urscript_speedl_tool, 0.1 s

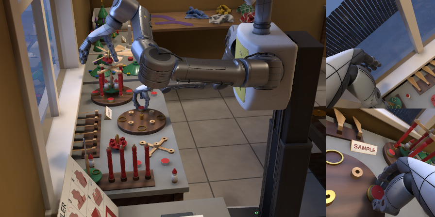R -133 970 1873, -1 100 -1, -84 0 54, 32, tips 14 25 134, 26 74 136, 7 73 135, -11 47 60. L -251 526 1422, 0 100 0, 100 0 3, 104, tips 9 10 133, 25 -112 135, 6 -113 135, -11 -113 131. Base. Camera 1015, -1 47 89, 100 2 0

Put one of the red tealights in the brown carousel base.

speedl(in_tool([0.002, -0.001, -0.005, 0.00, 0.00, 0.00]), a=5) # right
rq_move(174) # right
set_thumb([0.000, 0.000, 0.000]) # right
set_index([0.000, 0.000, 0.000]) # right
set_middle([0.000, 0.000, 0.000]) # right
set_ring([0.000, 0.000, 0.000]) # right
speedl(in_tool([0.000, 0.000, 0.000, 0.00, 0.00, 0.00]), a=5) # left
rq_move(0) # left
set_thumb([0.000, 0.000, 0.000]) # left
set_index([0.000, 0.000, 0.000]) # left
set_middle([0.000, 0.000, 0.000]) # left
set_ring([0.000, 0.000, 0.000]) # left
set_base([0.000, 0.000, 0.00])
